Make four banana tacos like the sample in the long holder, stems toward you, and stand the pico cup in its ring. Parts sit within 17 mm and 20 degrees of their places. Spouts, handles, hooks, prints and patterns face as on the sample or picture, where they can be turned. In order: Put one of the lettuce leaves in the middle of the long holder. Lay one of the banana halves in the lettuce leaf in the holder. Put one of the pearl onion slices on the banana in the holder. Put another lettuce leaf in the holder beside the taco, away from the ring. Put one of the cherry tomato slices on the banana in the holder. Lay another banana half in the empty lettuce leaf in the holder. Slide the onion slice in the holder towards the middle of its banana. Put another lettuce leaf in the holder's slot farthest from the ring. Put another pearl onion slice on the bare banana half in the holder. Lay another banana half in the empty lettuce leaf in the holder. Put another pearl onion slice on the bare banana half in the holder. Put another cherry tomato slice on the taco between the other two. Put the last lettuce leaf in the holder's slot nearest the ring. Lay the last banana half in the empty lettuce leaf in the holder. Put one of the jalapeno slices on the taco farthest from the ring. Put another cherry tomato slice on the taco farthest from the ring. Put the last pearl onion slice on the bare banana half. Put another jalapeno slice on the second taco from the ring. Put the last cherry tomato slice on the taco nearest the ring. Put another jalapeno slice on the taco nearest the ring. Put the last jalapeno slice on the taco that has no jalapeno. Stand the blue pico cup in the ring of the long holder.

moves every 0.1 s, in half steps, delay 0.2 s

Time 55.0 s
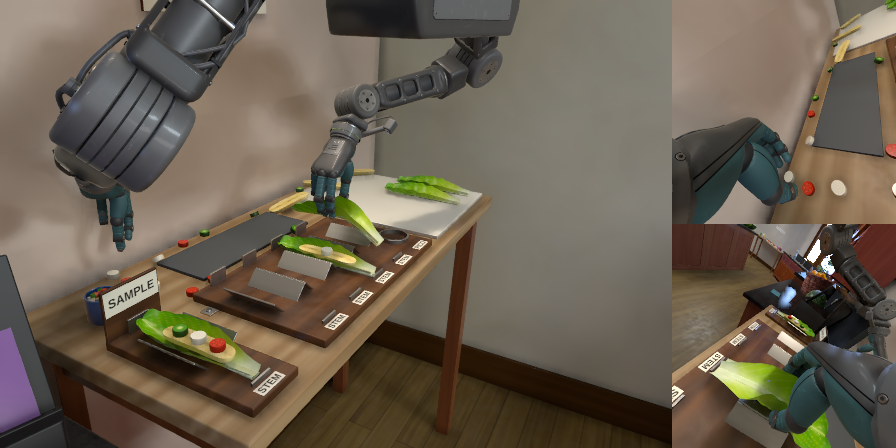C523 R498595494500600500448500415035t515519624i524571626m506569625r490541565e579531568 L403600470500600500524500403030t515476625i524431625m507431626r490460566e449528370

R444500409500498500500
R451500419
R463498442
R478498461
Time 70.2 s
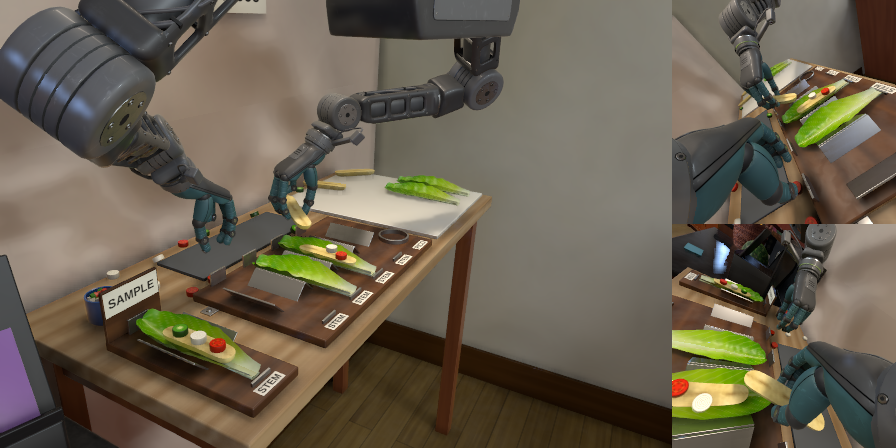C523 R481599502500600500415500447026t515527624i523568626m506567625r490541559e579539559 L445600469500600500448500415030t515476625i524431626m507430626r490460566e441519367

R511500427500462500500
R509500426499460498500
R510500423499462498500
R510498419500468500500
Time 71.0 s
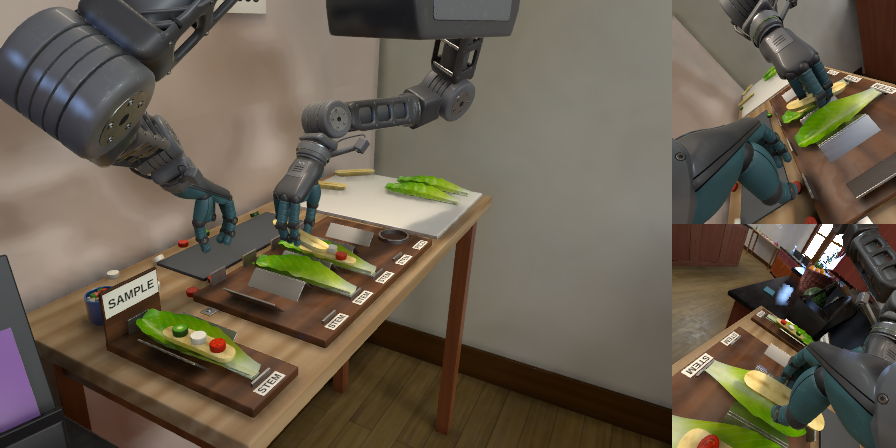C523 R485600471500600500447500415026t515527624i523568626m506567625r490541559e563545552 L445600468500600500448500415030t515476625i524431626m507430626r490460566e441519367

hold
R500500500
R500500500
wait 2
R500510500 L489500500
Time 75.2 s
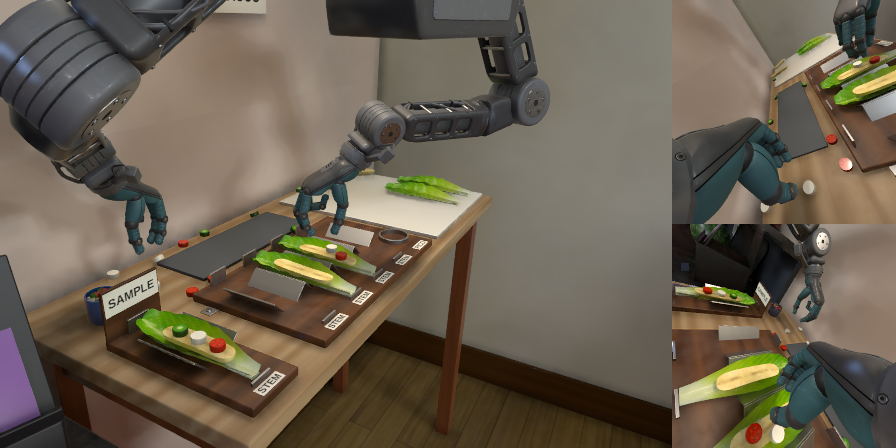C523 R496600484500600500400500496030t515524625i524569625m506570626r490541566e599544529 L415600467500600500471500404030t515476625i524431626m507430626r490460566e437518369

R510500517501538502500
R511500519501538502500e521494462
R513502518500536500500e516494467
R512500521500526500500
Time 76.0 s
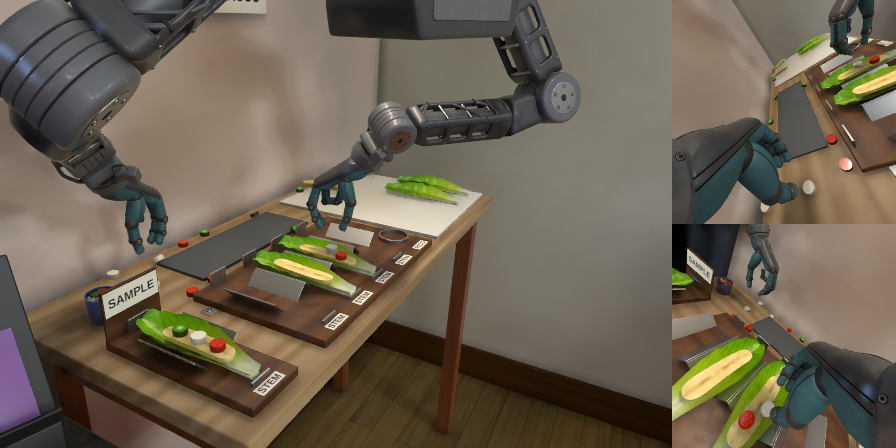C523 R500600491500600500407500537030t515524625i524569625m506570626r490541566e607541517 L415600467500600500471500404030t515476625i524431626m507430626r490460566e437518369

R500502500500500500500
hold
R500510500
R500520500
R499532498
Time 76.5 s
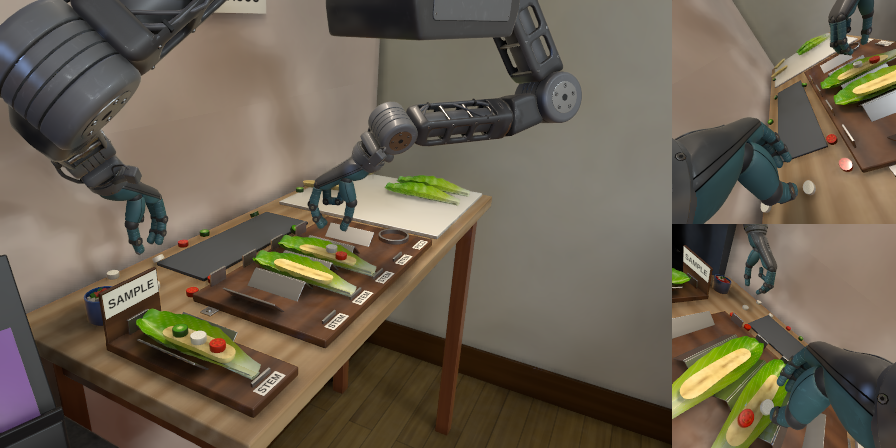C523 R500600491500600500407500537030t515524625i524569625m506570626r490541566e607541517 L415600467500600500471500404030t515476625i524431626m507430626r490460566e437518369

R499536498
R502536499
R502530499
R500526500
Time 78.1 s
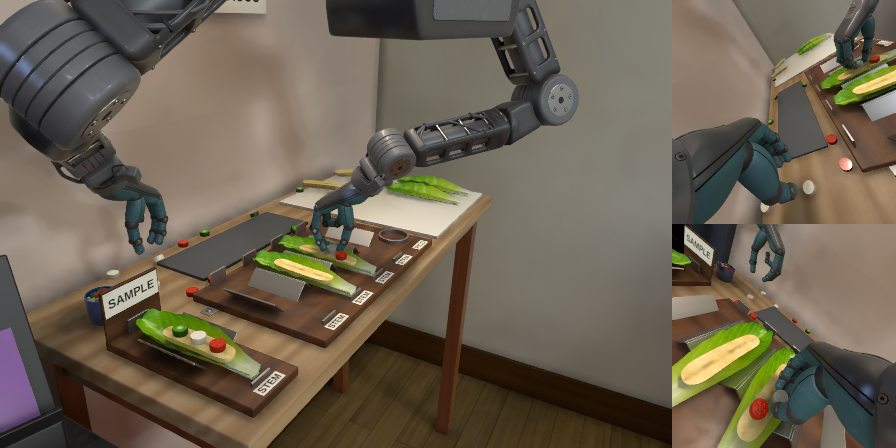C523 R500612490500600500407500537017t515530625i524561625m506563625r490541566e605542516 L415600467500600500471500404030t515476625i524431626m507430626r490460566e437518369

Rt500507499r500500497
Rt500506499m500497499
Rt500504500i500498500r500500497
Rt500504499r500501498
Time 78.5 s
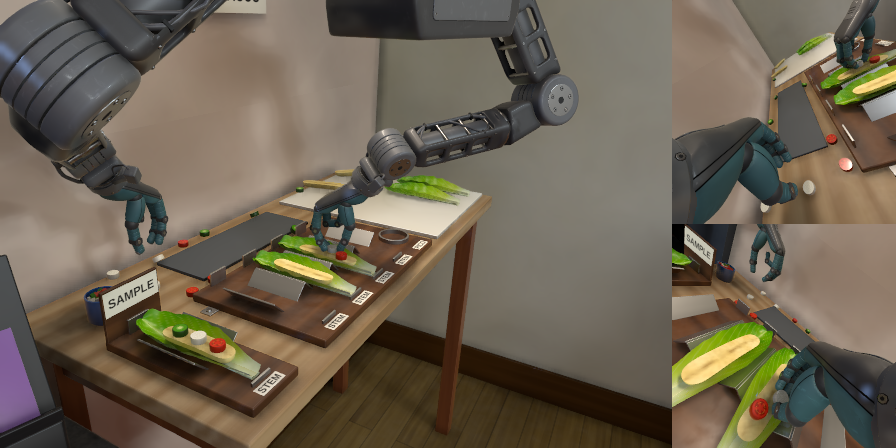C523 R500612490500600500407500537016t515531624i523562625m506563625r490541564e605542516 L415600467500600500471500404030t515476625i524431626m507430626r490460566e437518369

Rr500501498
hold
hold
R500498500
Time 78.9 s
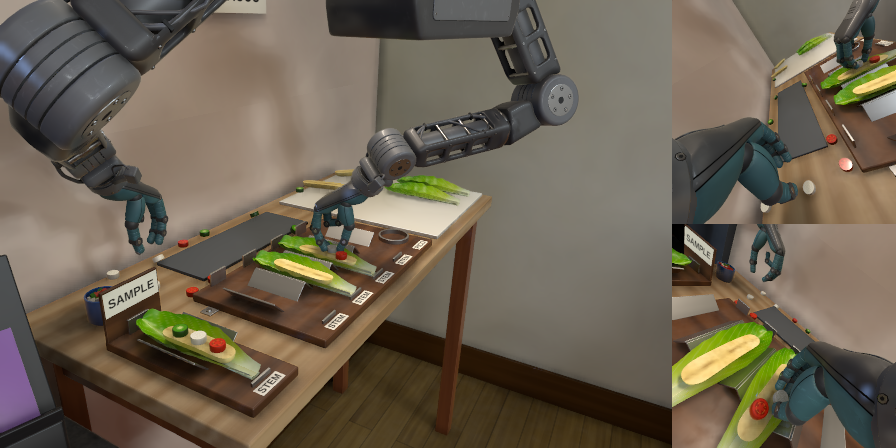C523 R500612490500600500407500537016t515531624i523561625m506563625r490541561e605542516 L415600467500600500471500404030t515476625i524431626m507430626r490460566e437518369

R500496500
R499496498500494500500
R496496495500486500500
R495498494500478500500
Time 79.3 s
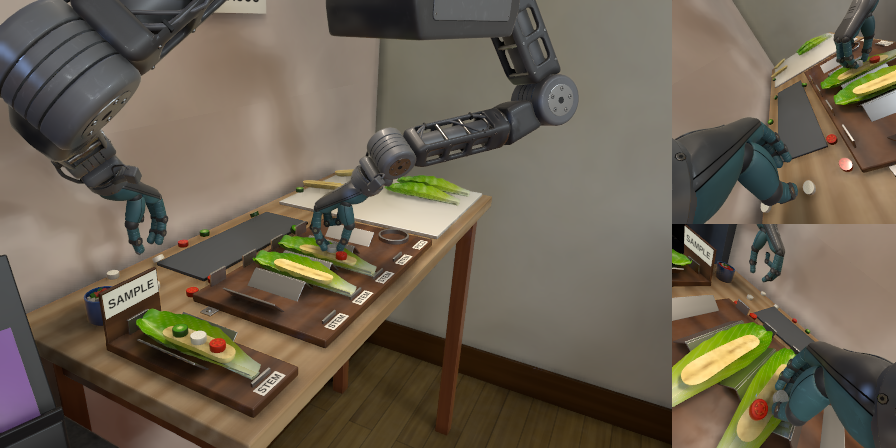C523 R500611490500600500407500537016t515531624i523561625m506563625r490542561e605542517 L415600467500600500471500404030t515476625i524431626m507430626r490460566e437518369

R495498494500472500500
R495500494500468500500
R493500494500468500500
R496502495500474500500
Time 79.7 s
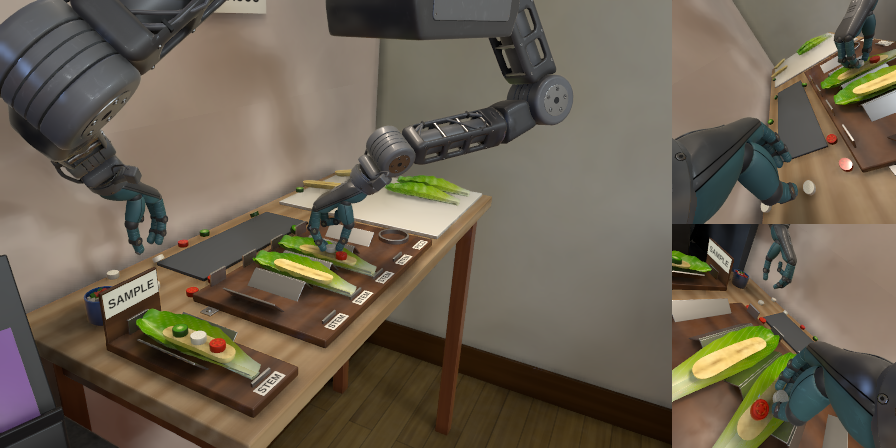C523 R499611489500600500402500521016t515531624i523561625m506563625r490542561e603543523 L415600467500600500471500404030t515476625i524431626m507430626r490460566e437518369

R496502495500480500500t500503499m500498499
R498502496t500501500i500499500m500499500
R497502499t500499500i500501500m500501500
Rt500497500i500504500m500503500
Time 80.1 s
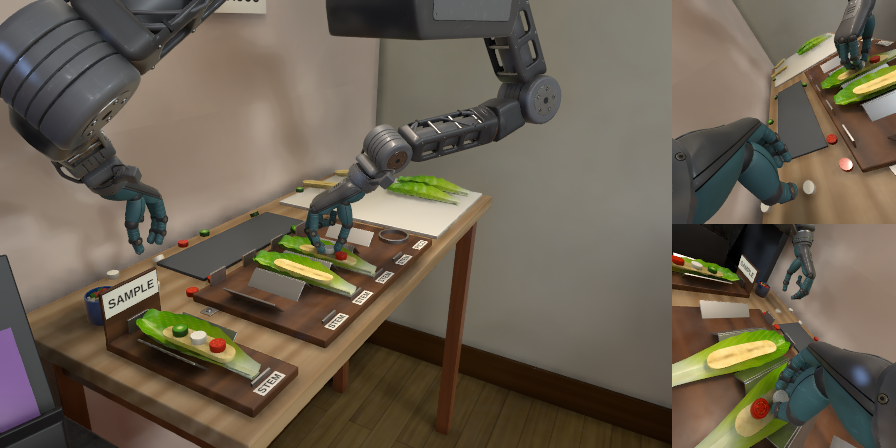C523 R498611488500600501400500503017t515530624i523561625m506563625r490542561e601543529 L415600467500600500471500404030t515476625i524431626m507430626r490460566e437518369

Rt500495500i500506500m500506500
R500500500t500495500i500507500r500499502
Rt500497500i500504500r500499504
R500496500r500499504
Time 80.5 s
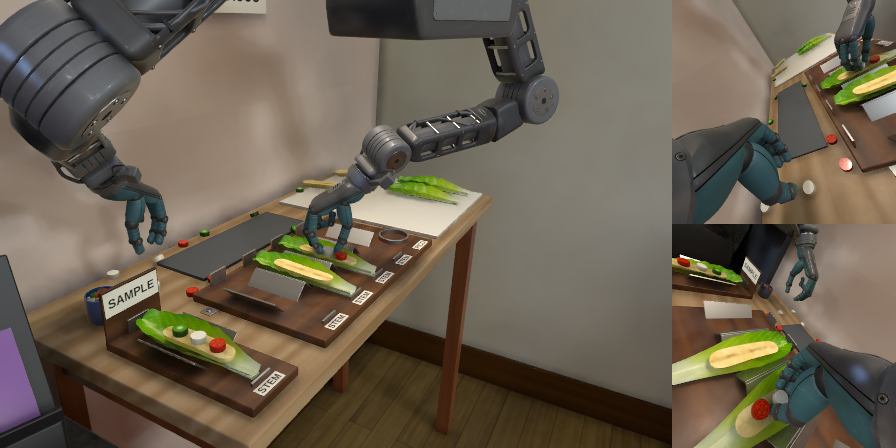C523 R498612488500600500400500503025t515527624i524566626m506567626r490542561e601543529 L415600467500600500471500404030t515476625i524431626m507430626r490460566e437518369

R500490500r500500503
R499484503r500500502
R501478506e500496515
R497464512
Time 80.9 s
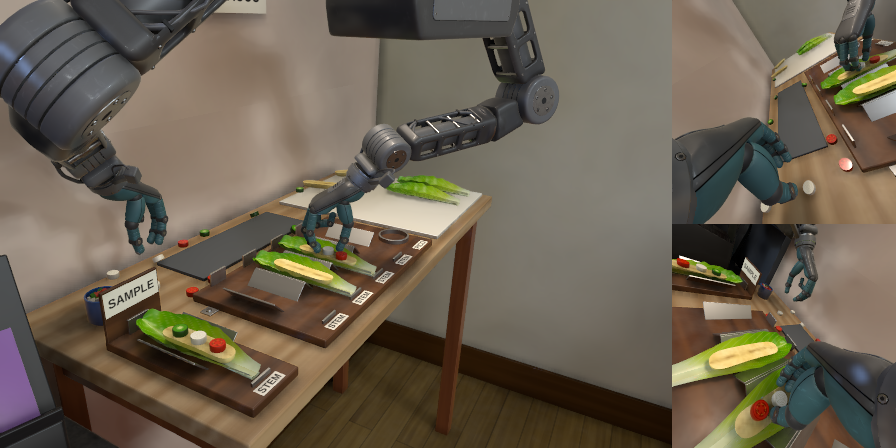C523 R498610488500600500400500503029t515525624i524569626m506569626r490540565e601543529 L415600467500600500471500404030t515476625i524431626m507430626r490460566e437518369

R497454517
R497458512
R498472510
R498486505
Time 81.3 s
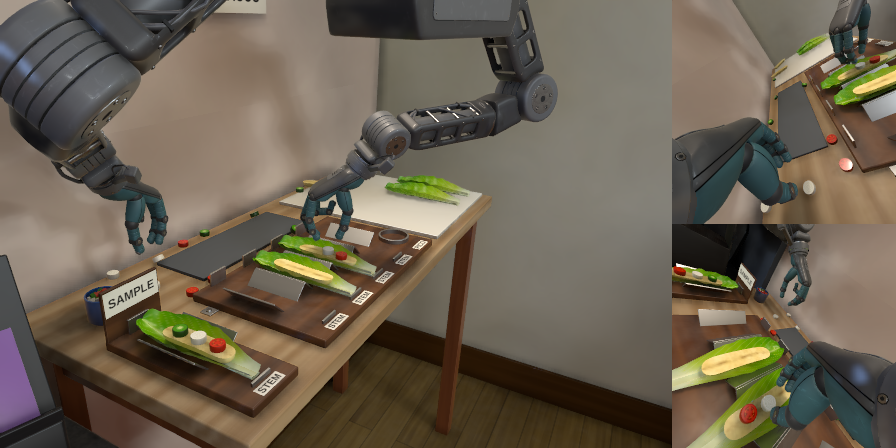C523 R498603491500600500400500503029t515525624i524569626m506569626r490540566e602542533 L415600467500600500471500404030t515476625i524431626m507430626r490460566e437518369

R499494503
hold
hold
hold
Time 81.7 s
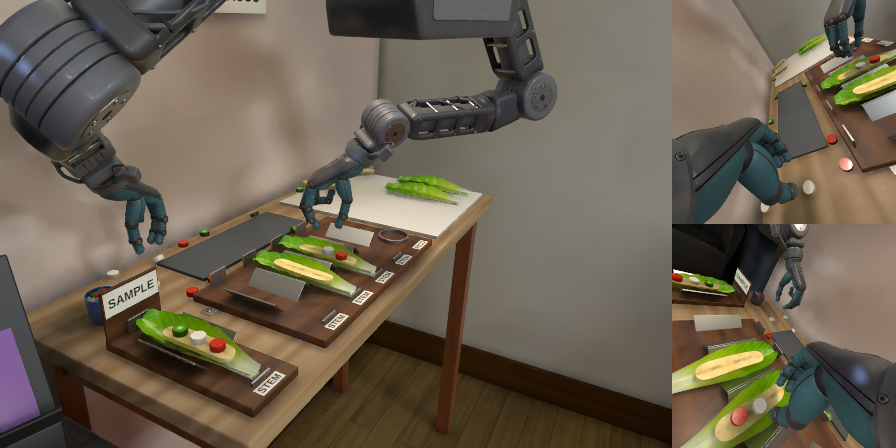C523 R497600492500600500400500503029t515525624i524569626m506569626r490540566e602541534 L415600467500600500471500404030t515476625i524431626m507430626r490460566e437518369

R501500513500498500500t500488500i500512500m500511500
R503500527500494500500t500477500i500524500m500523500
R505500550500484500500t500476500i500524500m500523500
R506500563500474500500m500515499
R506500572500466500500m500506499
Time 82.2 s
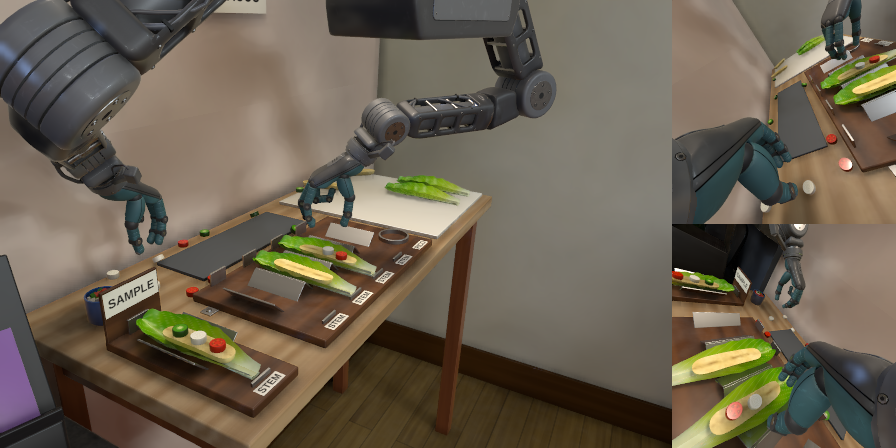C523 R498600497500600500400500498067t515506625i524589626m506588626r490540566e602539540 L415600467500600500471500404030t515476625i524431626m507430626r490460566e437518369

R506500572500462500500
R508500571500462500500
R507500569500462500500
R509500568499462498500
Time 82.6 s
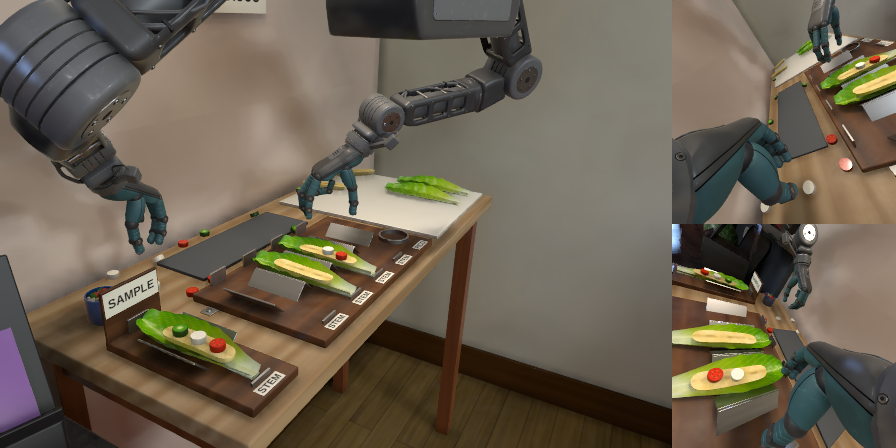C523 R499600512500600501404500473080t515499624i524594626m507594625r490540566e600529560 L415600467500600500472500404030t515476625i524431626m507430626r490460566e437518369

R509500568499462498500
R513502569499462498500
R514502566498460501500
R518500564498460501500
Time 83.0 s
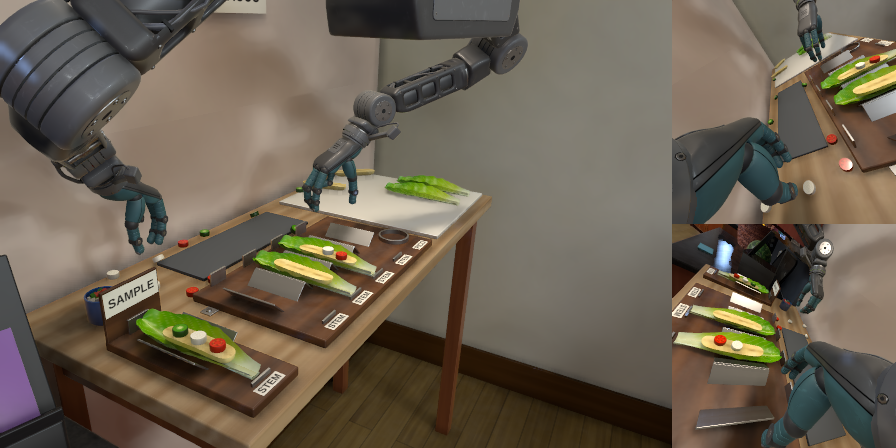C523 R501600526500600501415501448080t515499624i524594626m507594625r490540566e595516575 L415600467500600500472500404030t515476625i524431626m507430626r490460566e437518369

R520500565500462500500
R528500573500468500500
R538500581499474498500
R551500589499484498500
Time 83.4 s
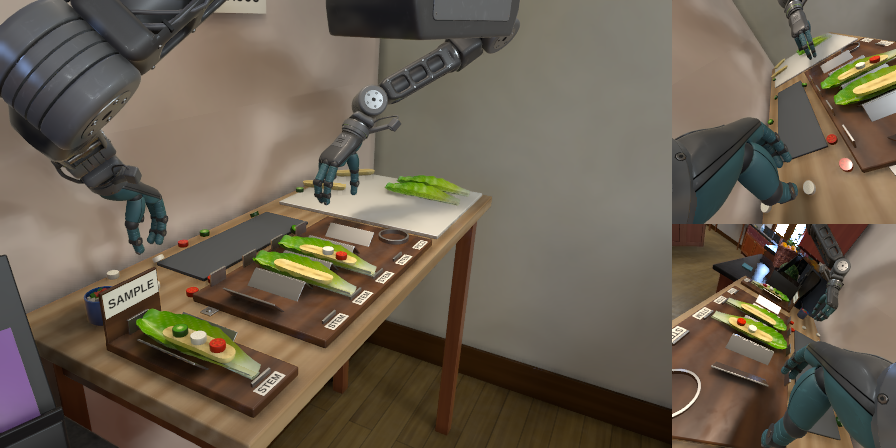C523 R506600540500600500431500427080t515499624i524594626m507594625r490540566e594506582 L415600467500600500471500404030t515476625i524431626m507430626r490460566e437518369

R559500590500490500500
R569502585500492500500
R576502582500492500500
R581502578500492500500
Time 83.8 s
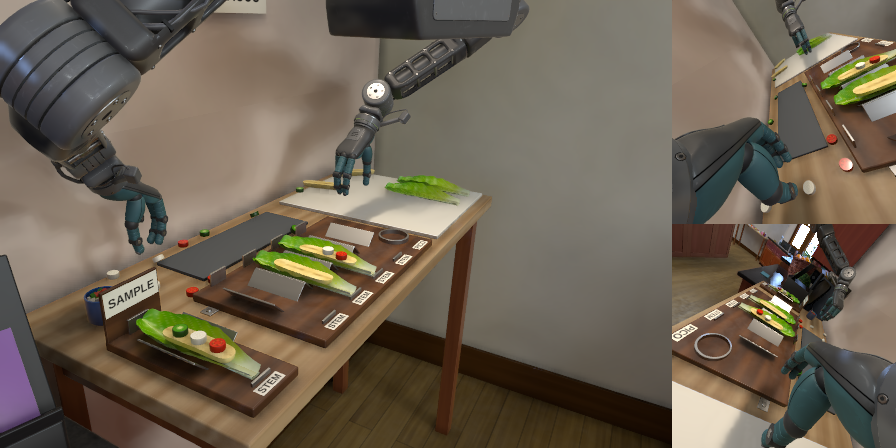C523 R518600559500600500438500421080t515499624i524594626m507594625r490540566e600497583 L415600467500600500471500404030t515476625i524431626m507430626r490460566e437518369

R585500574500492500500
R587500573500492500500
R587502573500494500500
R585502574500494500500
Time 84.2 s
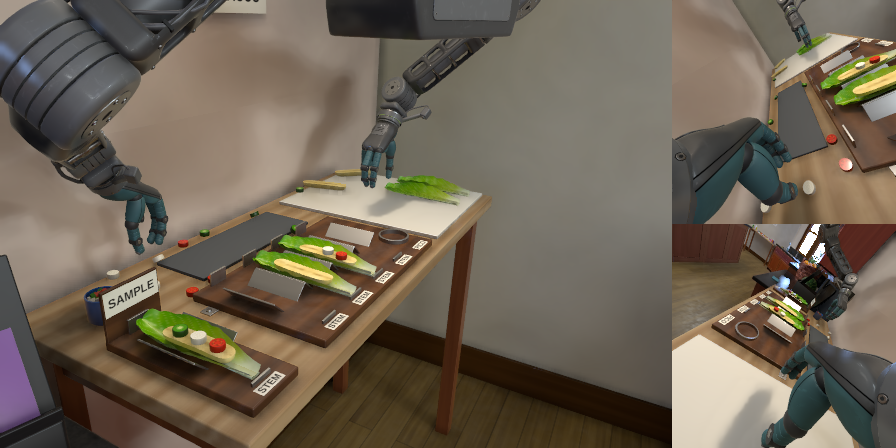C523 R535600574500600500443500418080t515499624i524594626m507594625r490540566e606488581 L415600467500600500471500404030t515476625i524431626m507430626r490460566e437518369

R584502572502492499500
R580500567502492499500
R572500560
R553500544500498500500
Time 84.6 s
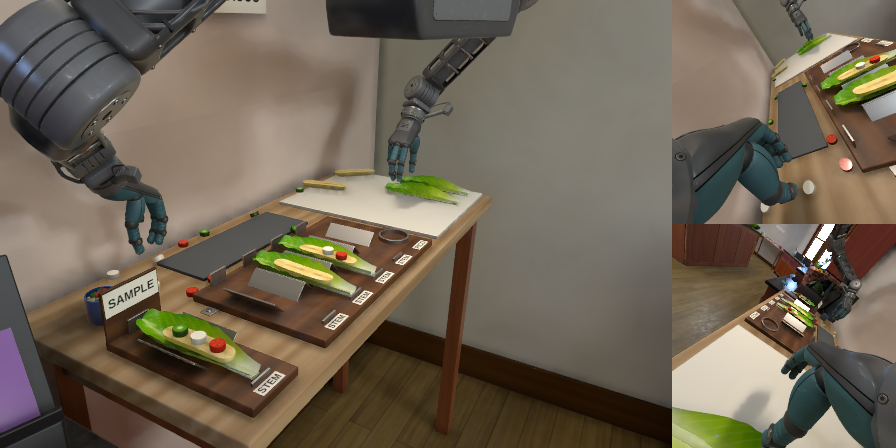C523 R553600589500600500447500415080t515499624i524594626m507594625r490540566e609483581 L415600467500600500471500404030t515476625i524431626m507430626r490460566e437518369

R535502528
R515502513
hold
hold
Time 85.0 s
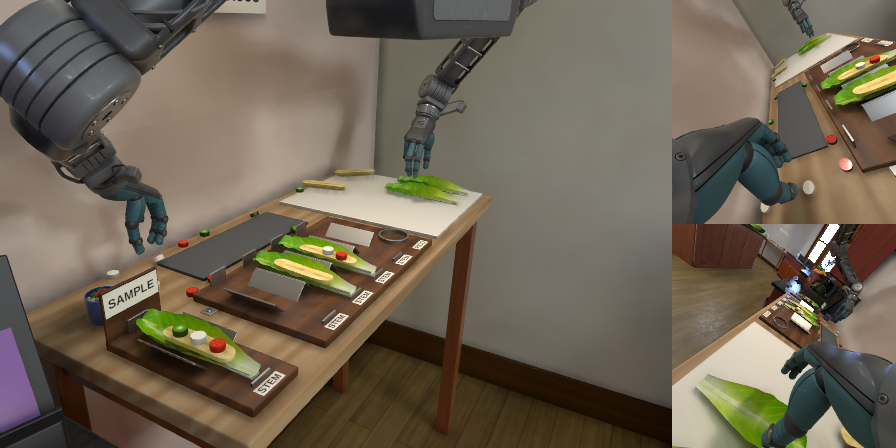C523 R561600596499600500447500415080t515499624i524594626m507594625r490540566e609482580 L415600467500600500471500404030t515476625i524431626m507430626r490460566e437518369

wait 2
R501512502
R502526504
R504548505499502498500
R504562505499504498500
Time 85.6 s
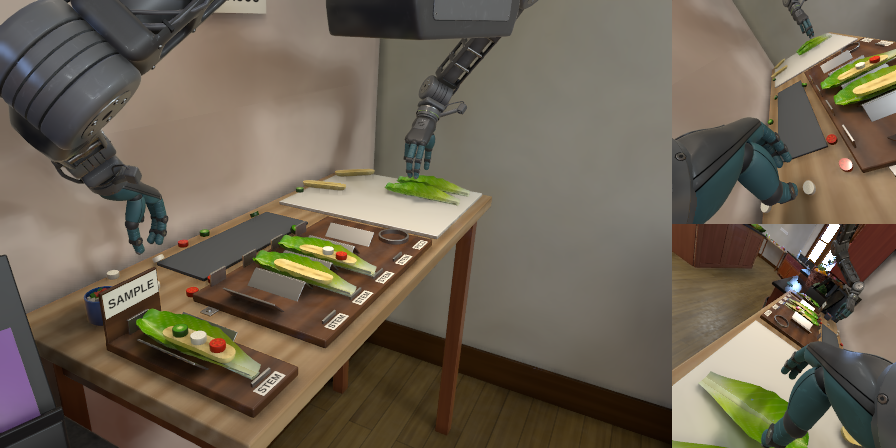C523 R561602596500600500447500415080t515499624i524594626m507594625r490540566e609484581 L415600467500600500471500404030t515476625i524431626m507430626r490460566e437518369

R504562505500504500500
R503552503e479538503
R503540501
R498530501t500506500i500495500m500494500
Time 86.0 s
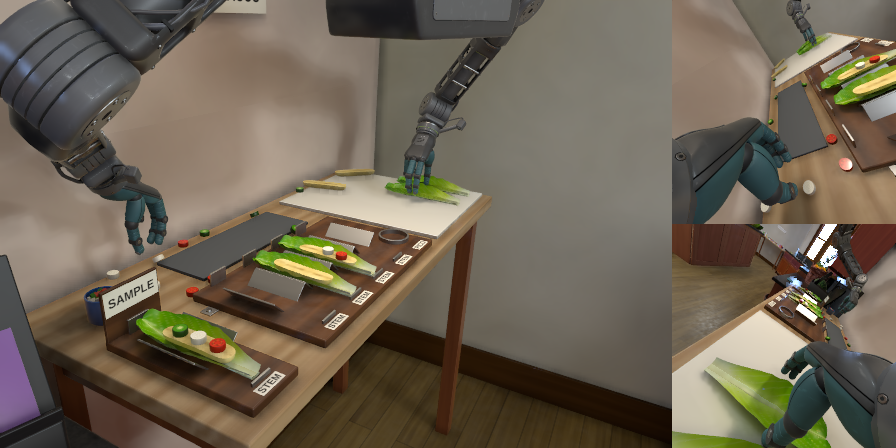C523 R562614597500600499445500416080t515499624i524594626m507594625r490540566e605494581 L415600467500600500471500404030t515476625i524431626m507430626r490460566e437518369

R502518499t500512500i500489500m500488500
R500508500t500512500i500489500m500488500
Rt500512500i500489500m500488500
Rt500512500i500489500m500488500
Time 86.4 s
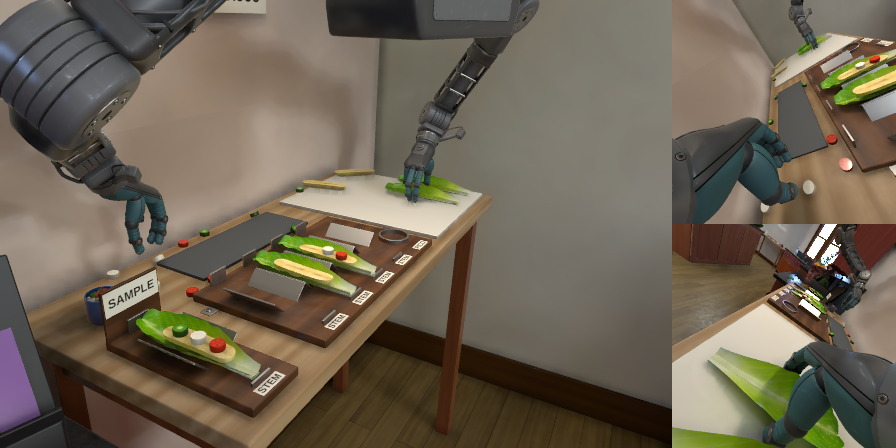C523 R562618597500600500445500416065t515506624i524587626m507585625r490540566e603497581 L415600467500600500471500404030t515476625i524431626m507430626r490460566e437518369

Rt500511500i500489500m500495500
R501506497t500511500i500494500m500495500
Rt500501500i500500499m499500500
Rt500503500i499499500m500498500r500500498
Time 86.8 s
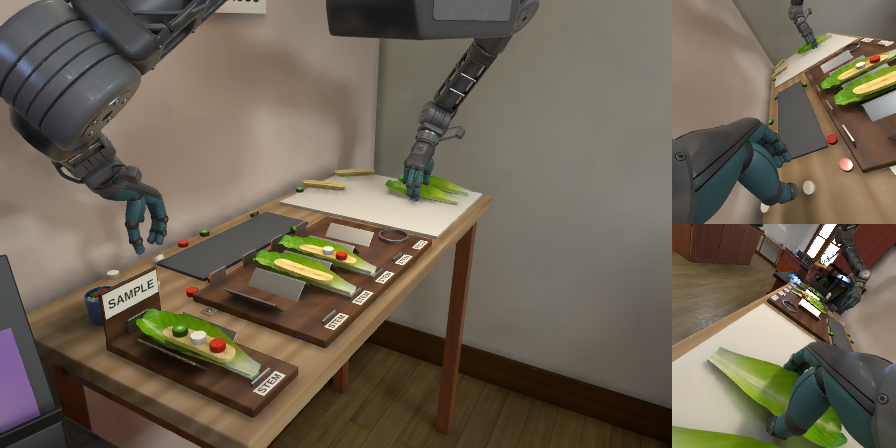C523 R562618597500600500445500416049t515513624i524579626m506576625r490540566e603497581 L415600467500600500471500404030t515476625i524431626m507430626r490460566e437518369

Ri499498500r500500497
Rt500504500i499495500m500496500
Rt501505500i500496500r500500497
Ri500495500r500500497
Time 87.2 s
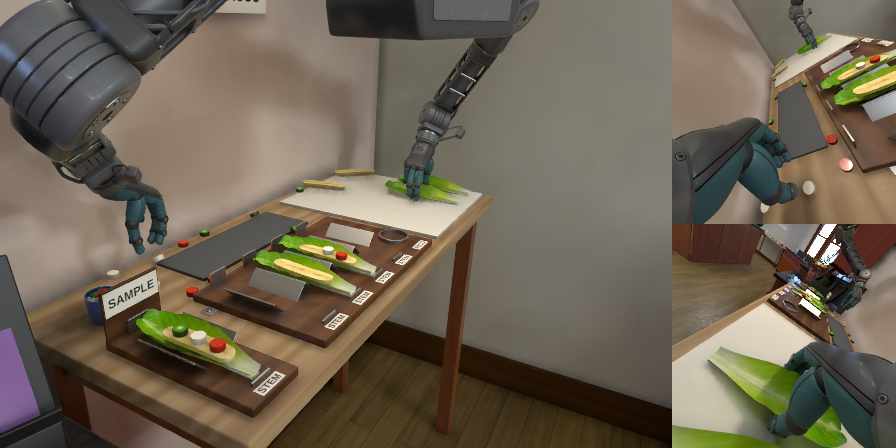C523 R562618597500600500445500416048t515514624i523579625m506575625r490540563e603497581 L415600467500600500471500404030t515476625i524431626m507430626r490460566e437518369

Rt501506500
hold
Rm500497499r500501498
hold
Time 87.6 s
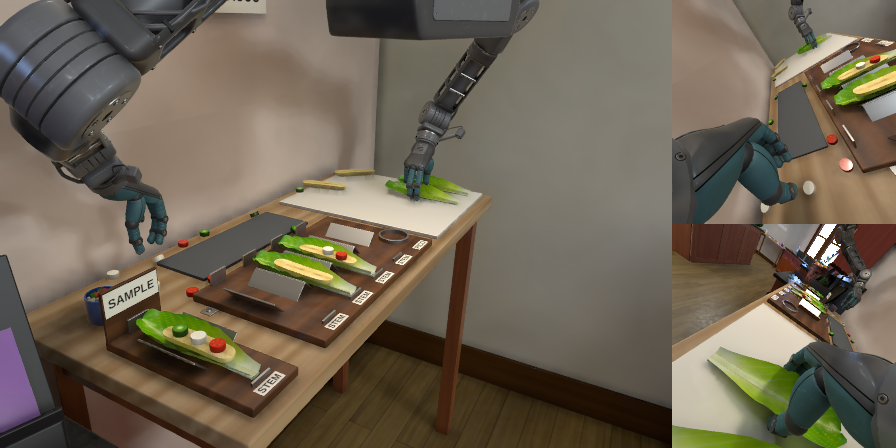C523 R562618597500600500445500416046t515514624i524578626m506573625r490540561e603497581 L415600467500600500471500404030t515476625i524431626m507430626r490460566e437518369

R501502497
R501496497
R501484497t500506499i500496499m500498500
R502468499i500496499m500497500
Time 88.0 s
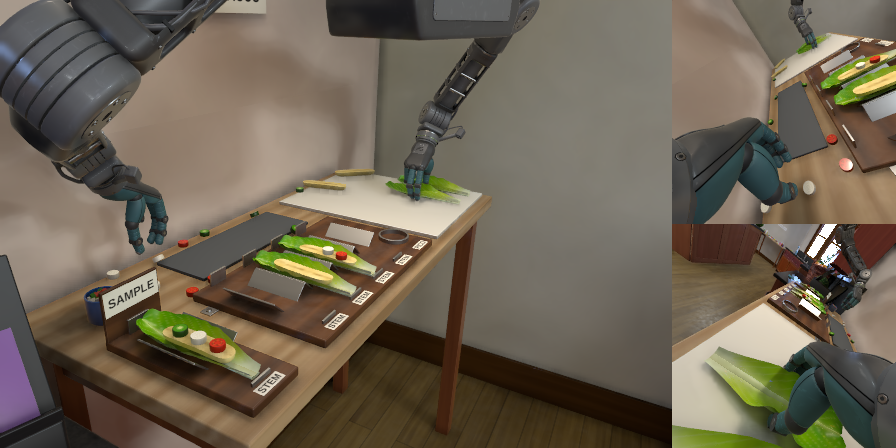C523 R562618597500600500445500416041t515517625i524576626m506571625r490541559e603497581 L415600467500600500472500404030t515476625i524431626m507430626r490460566e437518369

R500442500t500504500i500497500m500496500
R498420496t500503500i500498500
R488410479t500503500
R473416455i500498500m500497500
